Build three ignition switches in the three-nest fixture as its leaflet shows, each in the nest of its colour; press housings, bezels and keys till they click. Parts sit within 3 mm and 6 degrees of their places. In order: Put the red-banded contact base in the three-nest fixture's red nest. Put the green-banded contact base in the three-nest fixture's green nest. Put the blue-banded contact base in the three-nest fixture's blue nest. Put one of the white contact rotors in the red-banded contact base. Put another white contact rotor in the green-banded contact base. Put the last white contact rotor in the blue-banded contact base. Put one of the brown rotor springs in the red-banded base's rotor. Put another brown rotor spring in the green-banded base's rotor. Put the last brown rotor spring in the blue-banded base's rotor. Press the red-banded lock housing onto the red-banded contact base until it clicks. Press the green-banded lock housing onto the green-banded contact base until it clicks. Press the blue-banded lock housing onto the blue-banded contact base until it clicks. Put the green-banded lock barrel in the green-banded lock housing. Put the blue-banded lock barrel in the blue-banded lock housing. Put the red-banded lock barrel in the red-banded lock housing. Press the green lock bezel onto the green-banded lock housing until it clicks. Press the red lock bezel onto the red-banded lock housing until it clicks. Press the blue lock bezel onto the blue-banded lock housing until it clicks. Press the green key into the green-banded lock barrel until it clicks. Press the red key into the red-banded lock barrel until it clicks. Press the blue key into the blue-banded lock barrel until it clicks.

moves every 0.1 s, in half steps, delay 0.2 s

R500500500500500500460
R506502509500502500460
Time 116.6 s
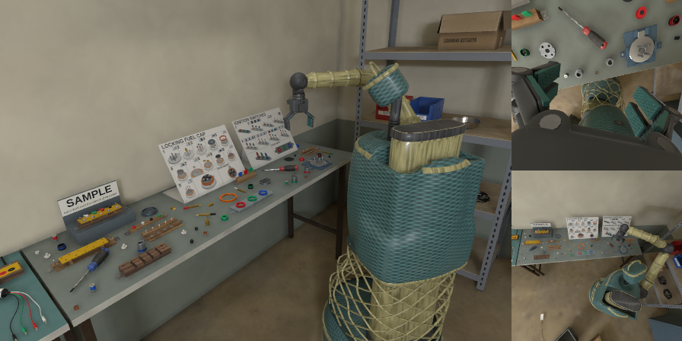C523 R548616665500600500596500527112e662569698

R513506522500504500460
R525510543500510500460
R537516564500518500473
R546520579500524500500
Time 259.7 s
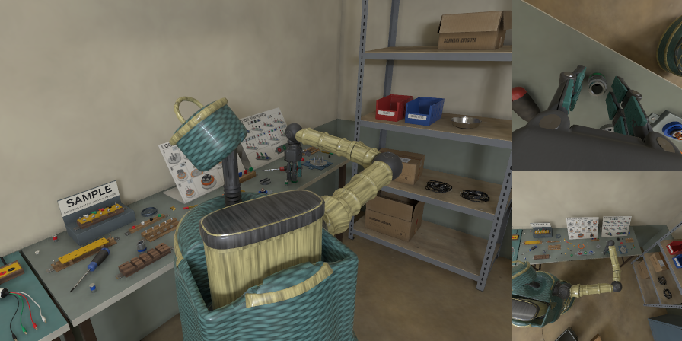C523 R539673643500600500444500417047e621630557

R498506499
hold
hold
hold
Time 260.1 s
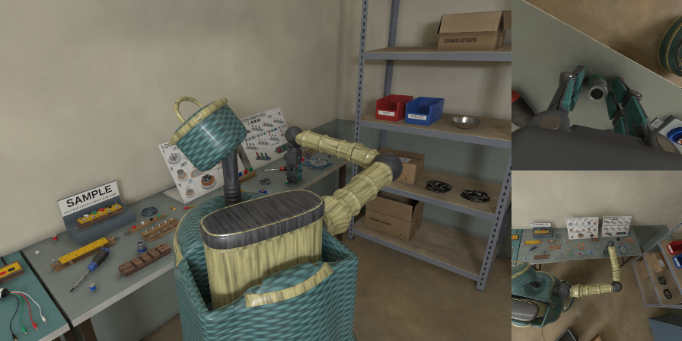C523 R539676643500600500444500417048e621631557

R498498499500500500472
hold
hold
hold
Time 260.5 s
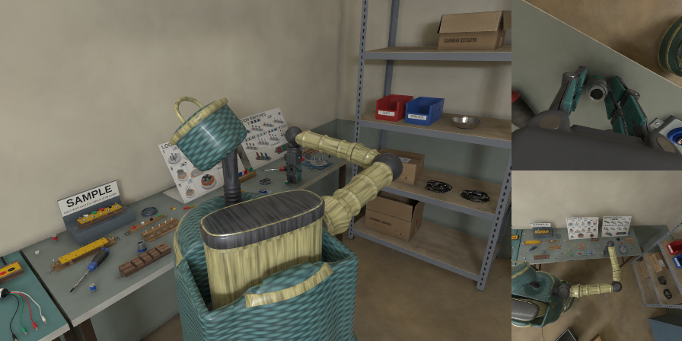C523 R539676643500600500444500417030e621631557

hold
hold
R498482499
R497460498
R487438488
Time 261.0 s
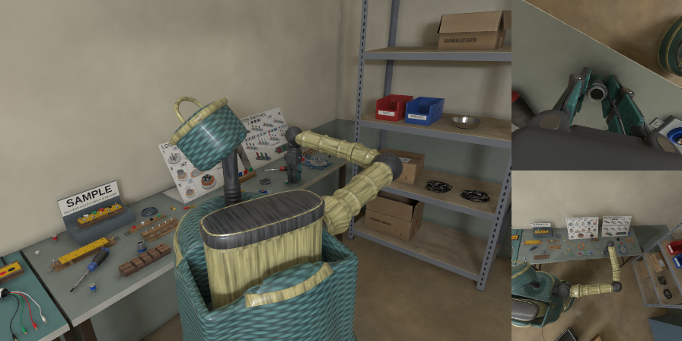C523 R539675643500600500444500417030e621630557

R473424475
R456428458
R441438442
R430456433e487486511
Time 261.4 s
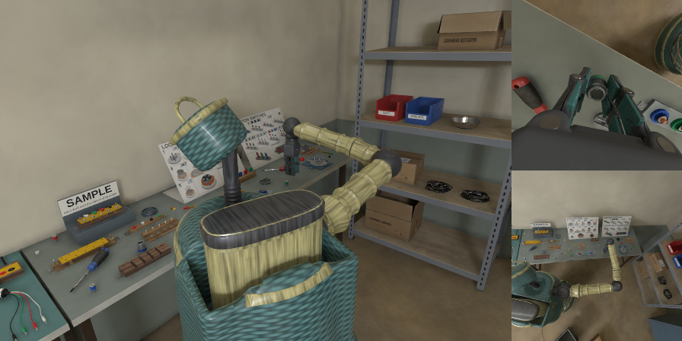C523 R534661638500600500444500417030e619626558

R425472430e485490514
R422488427
R421494425
R420500424
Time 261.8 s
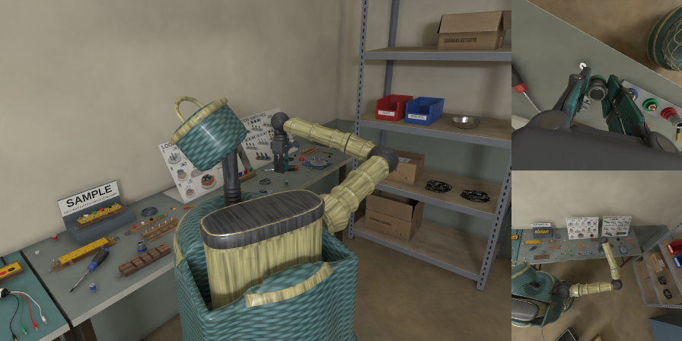C523 R520654625500600501444501417030e617624559

R421504425
R421510425
R423516426e467486525
R431524435e469494525
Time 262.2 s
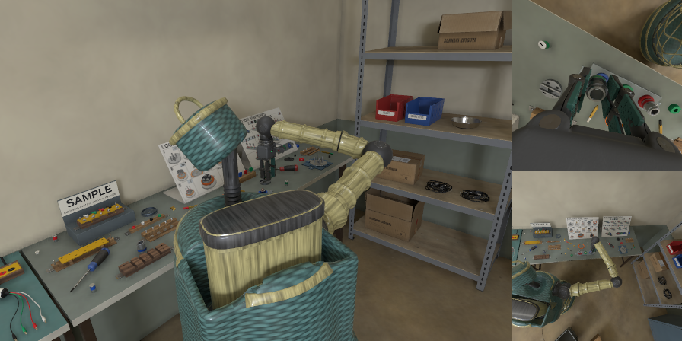C523 R501654606500600501444501417030e611618564

R446532448
R464534464
R481532481
R492524494
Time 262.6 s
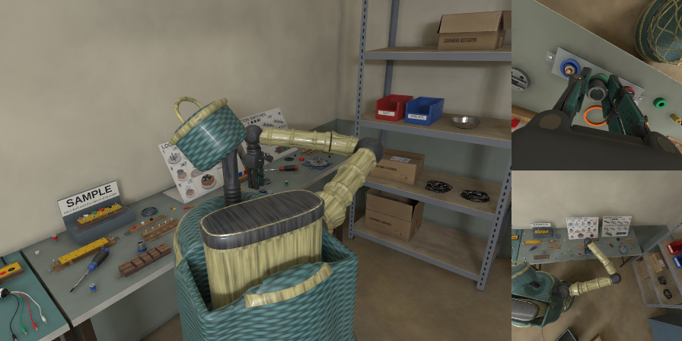C523 R489661595500600501444501417030e605617569

R497518498
hold
hold
hold
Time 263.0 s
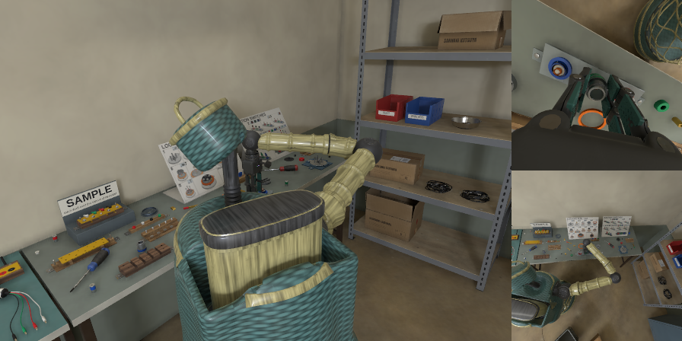C523 R488665594500600500444500417030e605618569

R497500500
R493502502
R491502506
R491502506
R491502506
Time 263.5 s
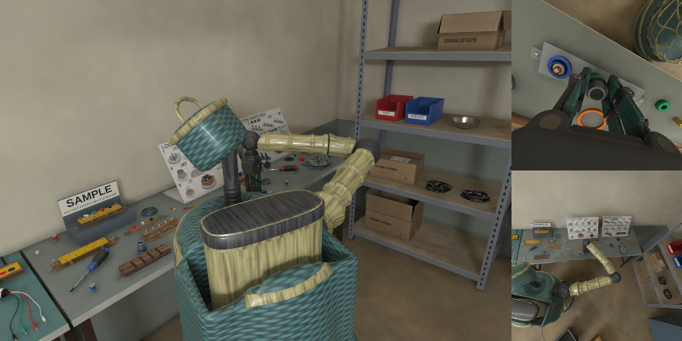C523 R487665594500600500444500417030e604618569

R492502504
R494504505
R495506504
R496508502
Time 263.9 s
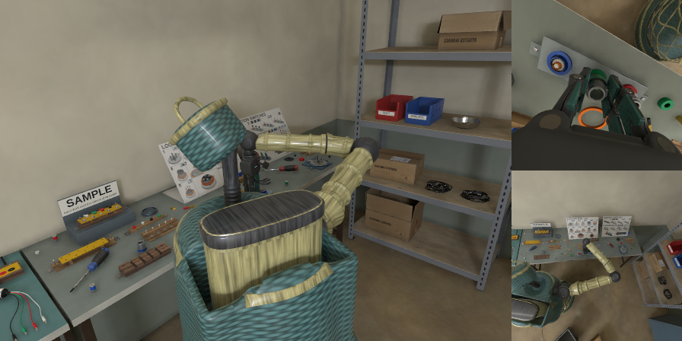C523 R485666596500600500444500417030e602617571

R498508499
R498508499
R500508500
R500508500
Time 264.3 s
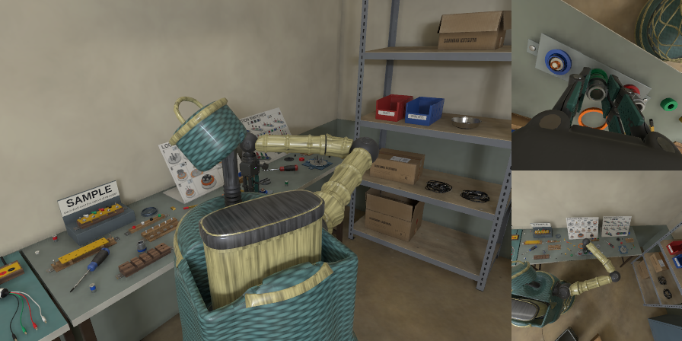C523 R485668596500600500444500417030e602618571

R500508500
R498510499
R500510497
R500512497
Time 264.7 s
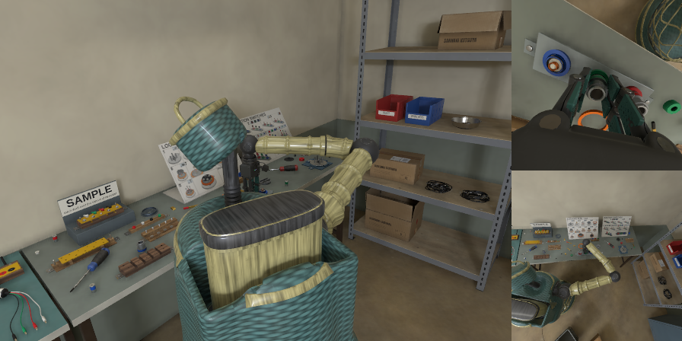C523 R485670596500600500444500417030e602618571

R500516500
R500520500
R500524500
R499500502
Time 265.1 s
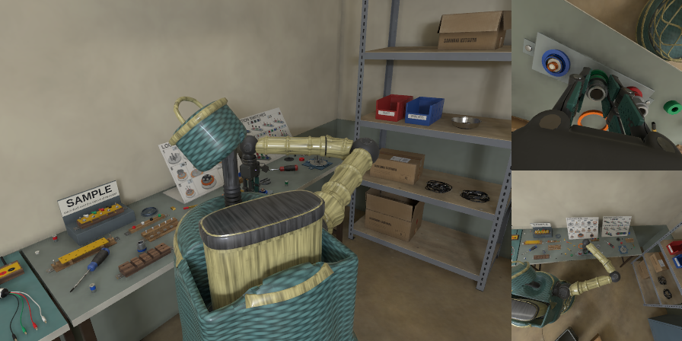C523 R485670596500600501444500417030e602619571

R500500500
hold
hold
hold
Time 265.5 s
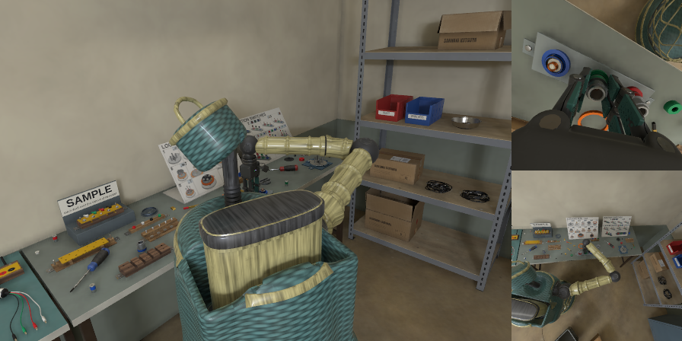C523 R485670596500600500444500417030e602618571

hold
R498502499500500500513
hold
hold
hold
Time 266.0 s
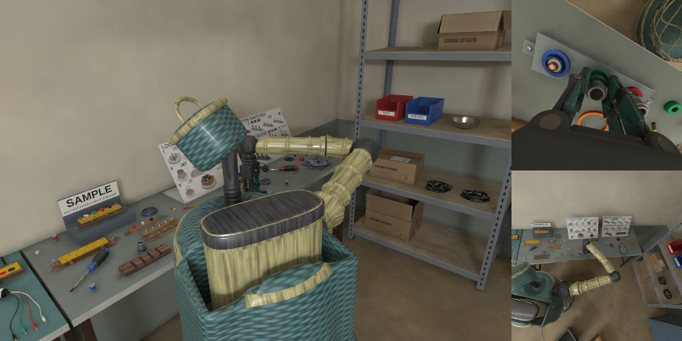C523 R485670596500600500444500417036e602618571

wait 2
R500482500498500499505
R498462499
R487440491500502500500
R474432478
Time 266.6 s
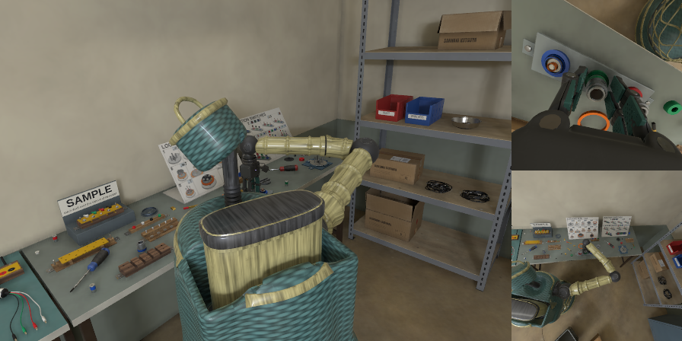C523 R485668596500600500444500417047e601617571

R449444458501504498500
R427466441500508500500e440462528
R417484434500510500500e429466532
R417494434498510499500e425464531
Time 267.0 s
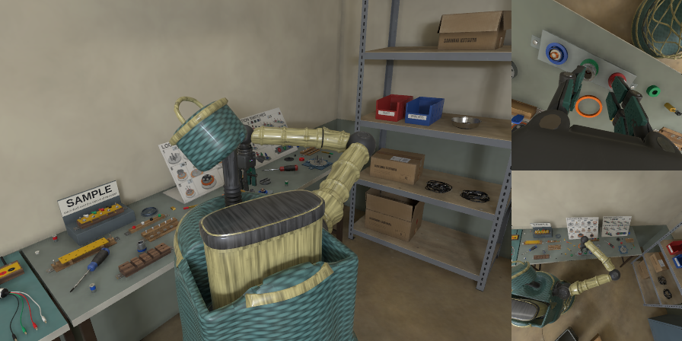C523 R477655590500600500441500419048e593608574

R415496433500512500500e420460528
R415498430499512502500e417462526
R415500430499512502500e413462523
R415502433499514502500e409464520
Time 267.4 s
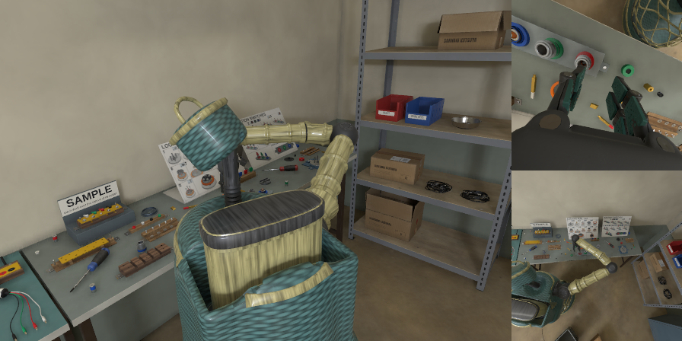C523 R461654577501600501435501424048e580602579

R415502433499514502500e402464515
R414500432499514502500e402464512
R414500432499516502500e400466508
R417500431500516500500e396466503
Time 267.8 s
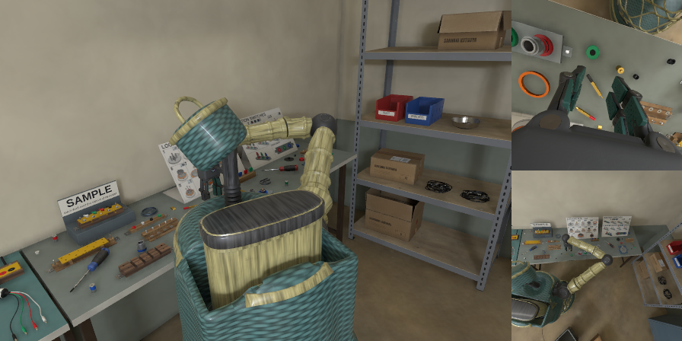C523 R442654561501600501428501431048e559593584

R415500433500514500500
R414500432499514502500
R414502432499514502500
R415502433499514502500e396478486
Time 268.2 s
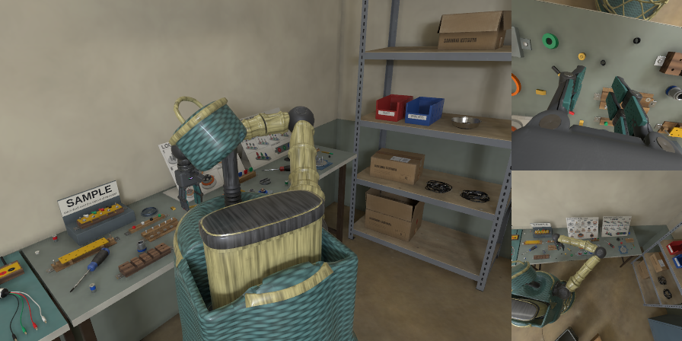C523 R421654544501600501420501440048e530583583

R415504433499512502500e397484484
R415508433499512502500e398484477
R415510433499512502500e397486471
R419516435499510502500e400490471
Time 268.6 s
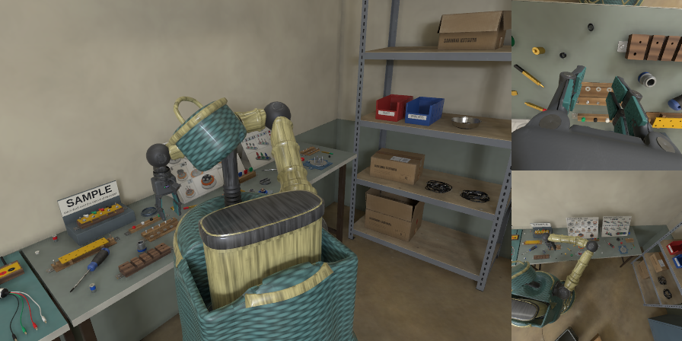C523 R402654529501600500414501449048e506577578

R428524442500508503500e410498474
R441530452500506503500
R461532469499504502500
R479530485
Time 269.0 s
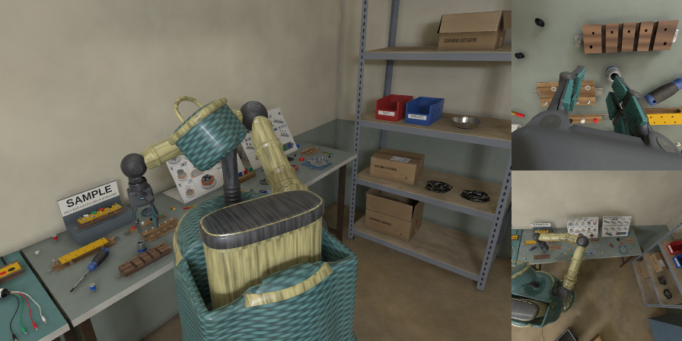C523 R387658517501600500411501455048e489576573

R491526496
R497516500
R500508500
hold
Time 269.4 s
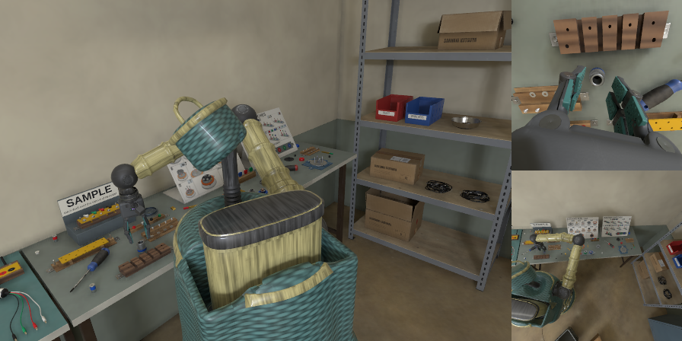C523 R381665512501600500410501456048e481578571

hold
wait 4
R500502500
hold
R500500500
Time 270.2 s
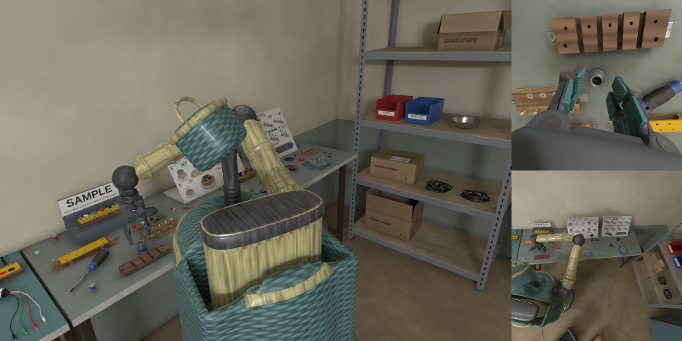C523 R381665512501600500410500456048e481579571

hold
R500502500
R501514498
R503528500
R503538500
R501540498
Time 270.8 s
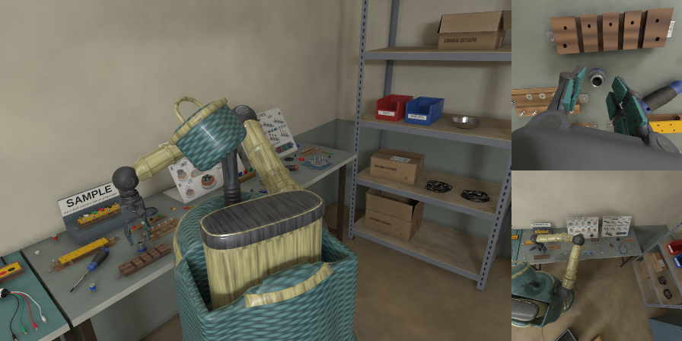C523 R382668512501600500410500456048e480580572

R498532499
R500520500
hold
R500502500
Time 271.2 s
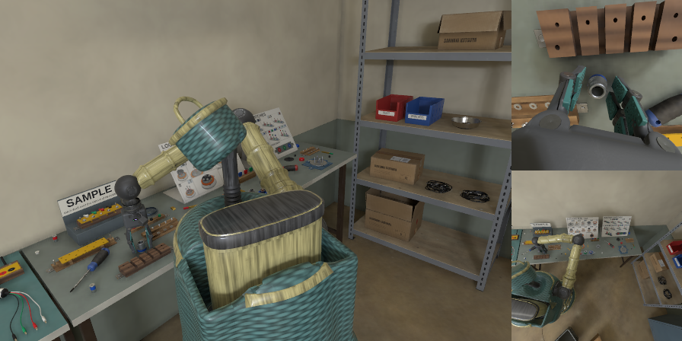C523 R382675512501600500410500456048e478582573

hold
hold
R500500500500502500472
hold
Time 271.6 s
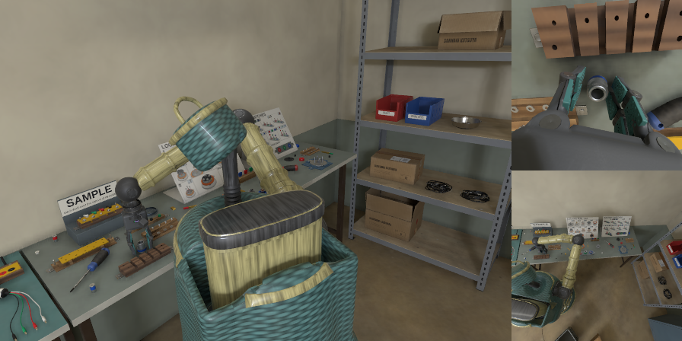C523 R382676512501600500410500456048e478582573

hold
hold
hold
hold
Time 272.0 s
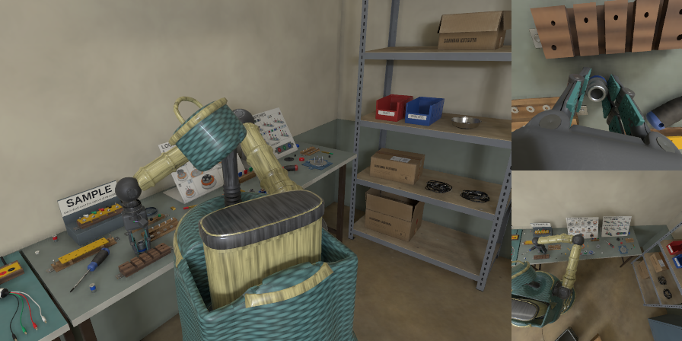C523 R382676512501600500410500457031e478582573

R500480500
R500458500
R500432500
R503416500e525472493
R518418506500500500500
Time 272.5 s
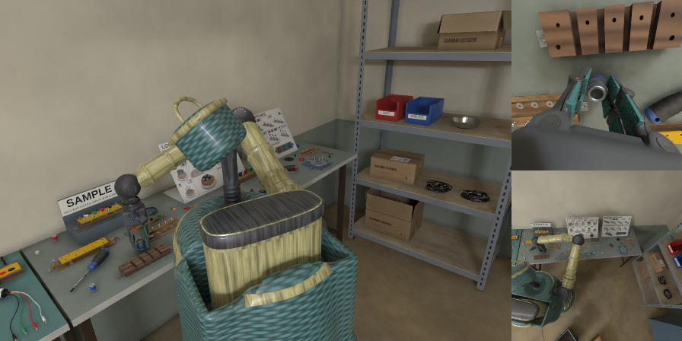C523 R382670512500600500410500457031e481578571

R537434517
R560462539
R579488561
R588500570e606518535
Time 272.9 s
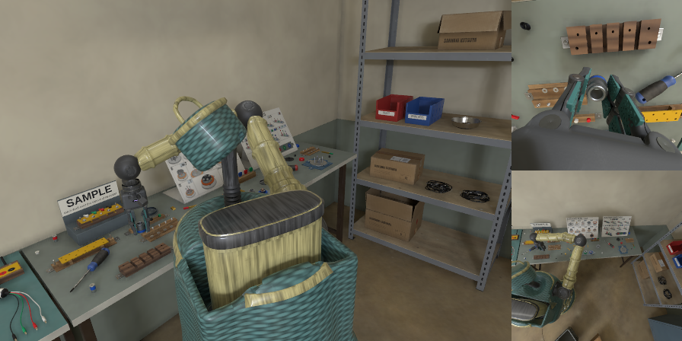C523 R388654515500600500410500457031e493574573

R586500568e605522533
R583500569e605520525
R583498569e606520518
R585500570e608522515
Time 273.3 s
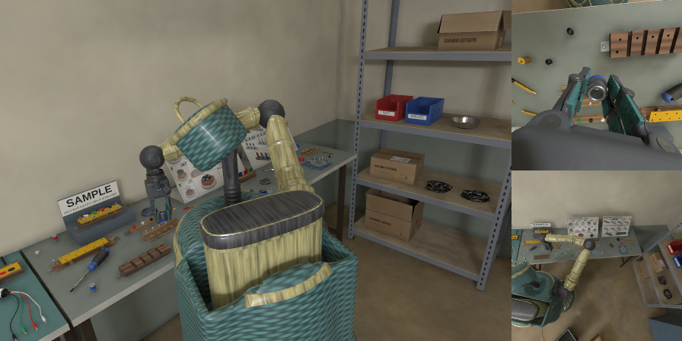C523 R407653530500600499410499457031e517578580

R585500570e609524511
R585500567e606526504
R586500568e607530499
R585500570e605532495
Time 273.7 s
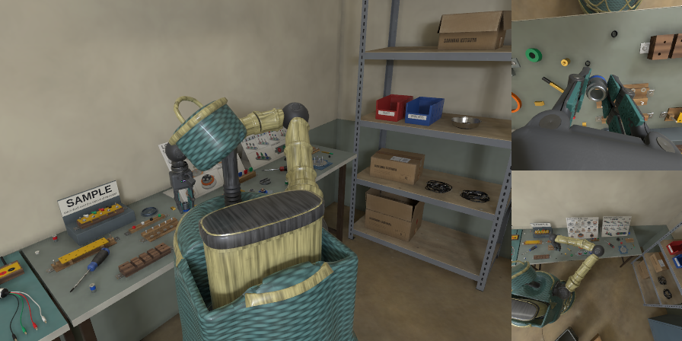C523 R425653546499600499410499457031e542584583

R584498572e603534491
R585498570
R585500570
R585500570
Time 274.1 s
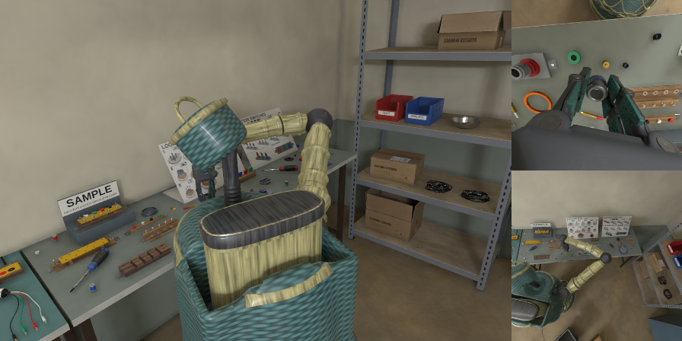C523 R442653559500600499410499457031e560590582

R585500570e588542478
R585500570
R585502573
R585500573
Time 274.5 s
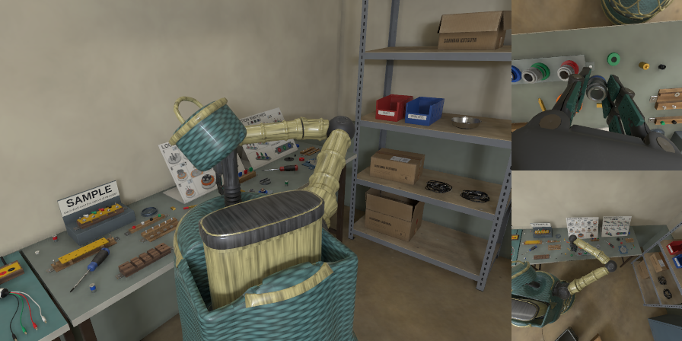C523 R461653574500600499410499457031e581598577

R585504570
R585510570e563544472
R582514568e557544473
R574522562e549538474
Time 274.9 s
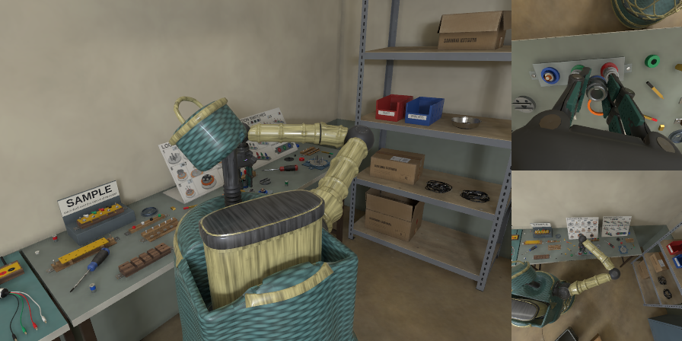C523 R480654590500600499410499457031e598606570

R560528549
R541530535
R520530520
R507526508
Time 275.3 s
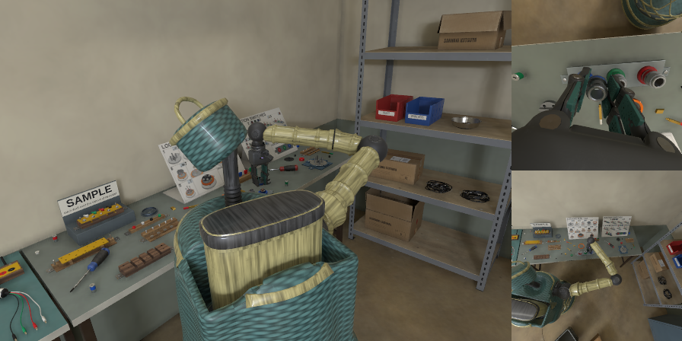C523 R497659603500600499410499457031e609615565

R502518501
hold
hold
hold
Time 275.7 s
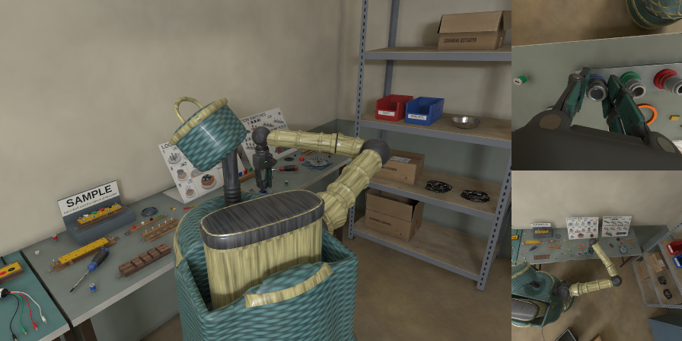C523 R500665606501600499410500457031e611618564

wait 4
R497500500
R495500504
R494502508
R496502509
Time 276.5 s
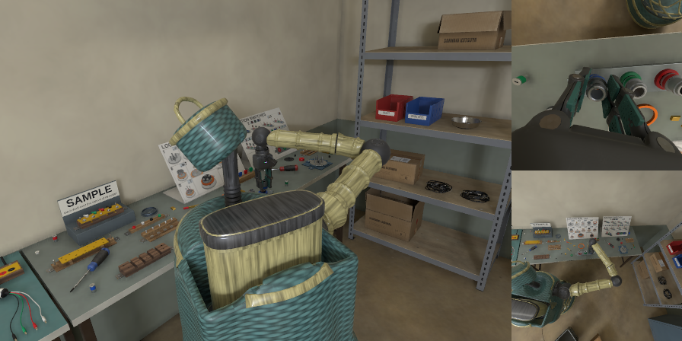C523 R499665607500600499410500457031e610618564

R496502509
R494502508502500501500
R495502506
R496504505
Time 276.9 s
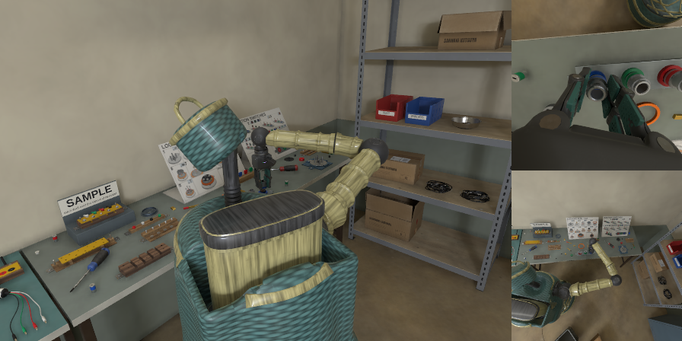C523 R498666609500600500410500457031e609617565

R498508503
R497510500
R498508499
R498508499
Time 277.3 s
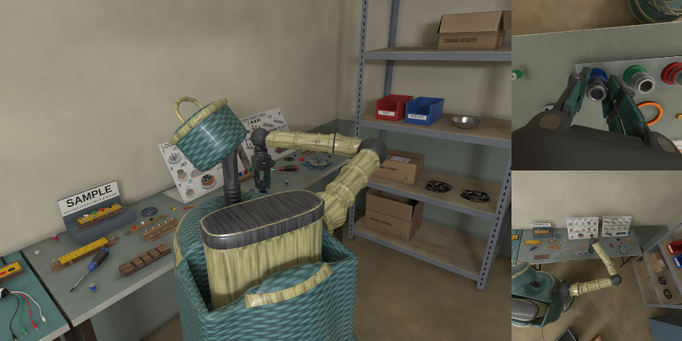C523 R498667610500600500410500457031e609618566

R500510500
R500510500
R498510499
R498508499
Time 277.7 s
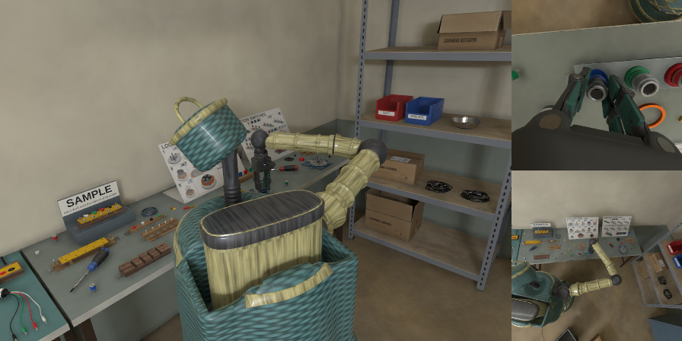C523 R498669610500600500410500457031e609618566

R498510499
R500516500
R500520500
R500524500
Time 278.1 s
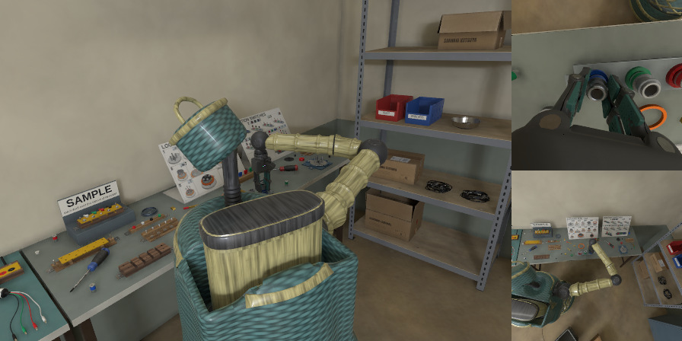C523 R498670610500600500410500457031e609618566

R498524499
R500500500
hold
hold
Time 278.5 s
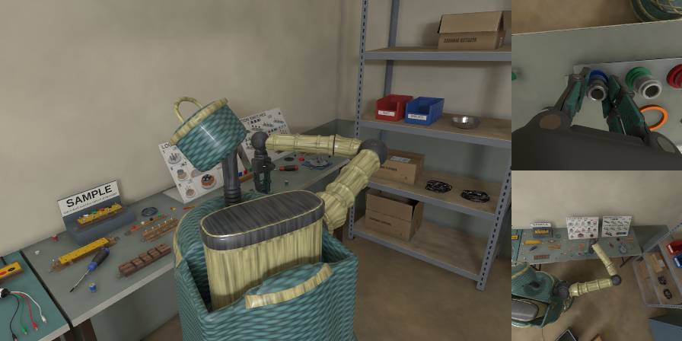C523 R498670610500600500410500457031e609618566

R498502499
hold
hold
R500500500
hold
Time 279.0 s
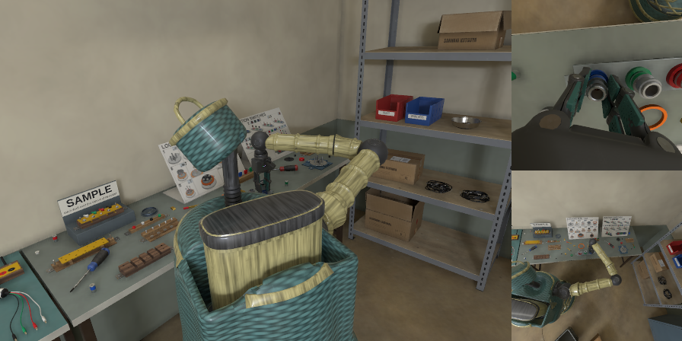C523 R498670610500600500410500457031e609618566

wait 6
R498500499500500500513
hold
hold
hold
hold
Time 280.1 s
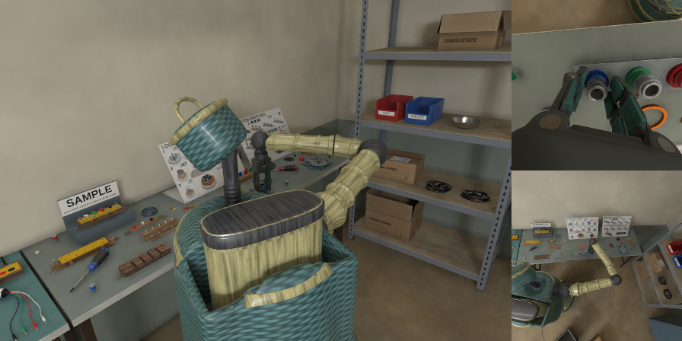C523 R498670610500600500410500457044e609618566

hold
R500482500
R502464501
R512448507
R530440517
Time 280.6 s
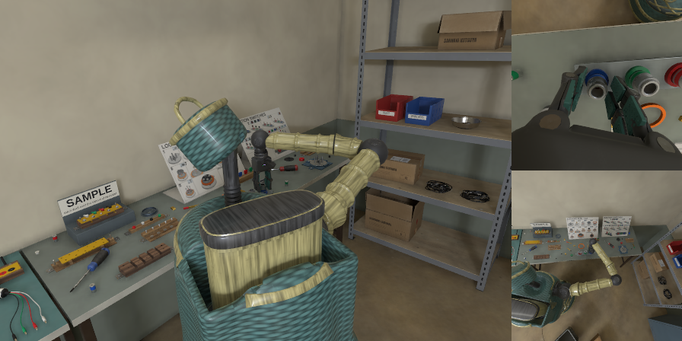C523 R498667610500600500410500457044e609617565

R558456535
R582480550
R590498556
R590506556
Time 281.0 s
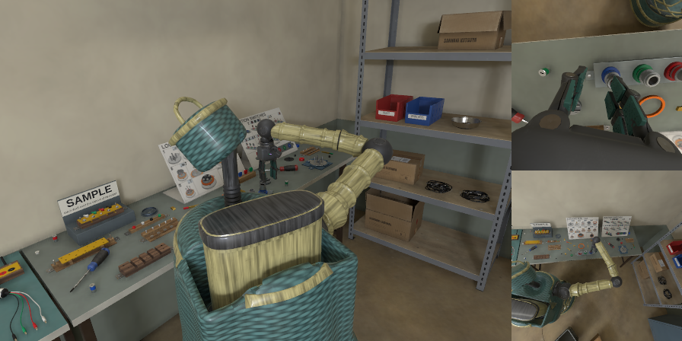C523 R510658617499600500410499457044e614618561

R577518547
R562532538
R539536524e514526491
R517532510
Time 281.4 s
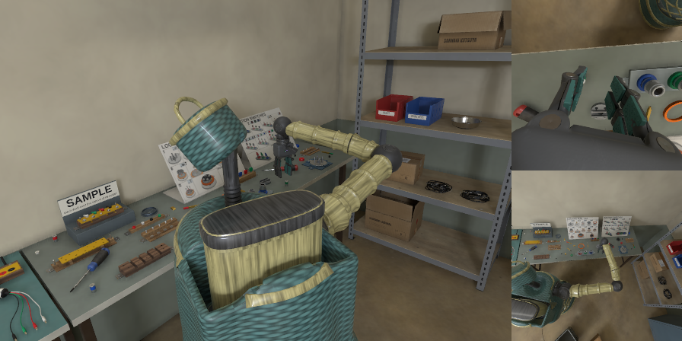C523 R527662628499600499410499457044e621623556

R505526504
R500516500
R498508499
hold
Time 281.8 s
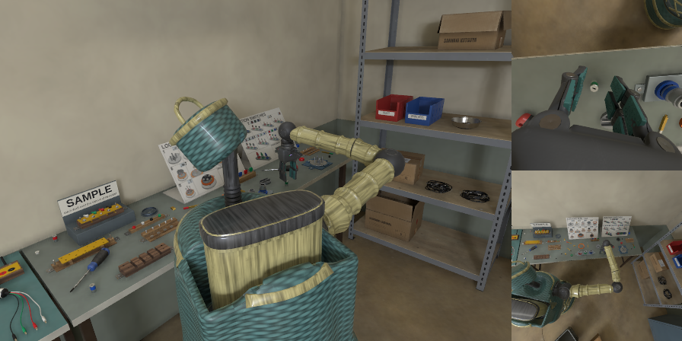C523 R530667630500600499410499457044e622626555

hold
R498510499501500498486
R500520500
R500520500
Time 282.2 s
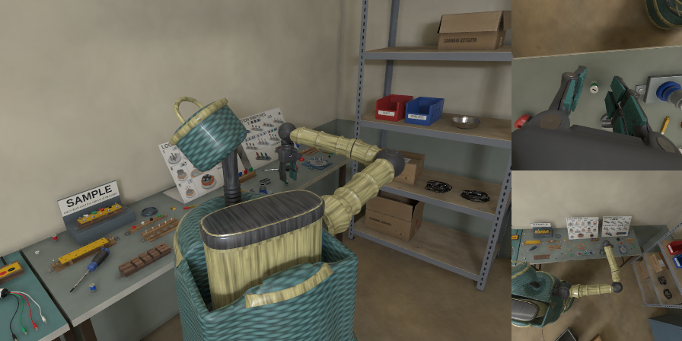C523 R530669630500600500410500457044e622626555

R498514499
R498506499
hold
hold
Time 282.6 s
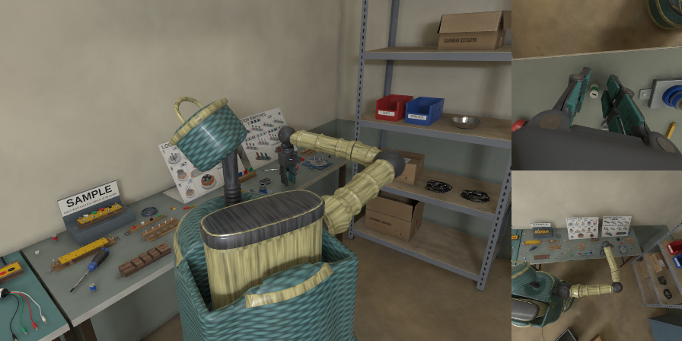C523 R530672630500600500410500457030e622627555

R498498499500500500481
hold
hold
hold
hold
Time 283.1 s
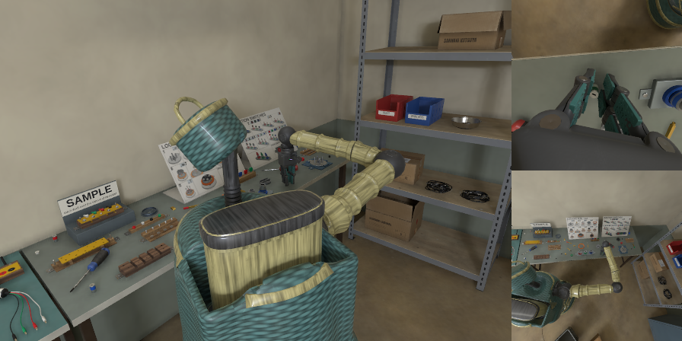C523 R530672630500600500410500457016e622627555

R498498499500500500494
hold
hold
R498484499
R497466498500498500500
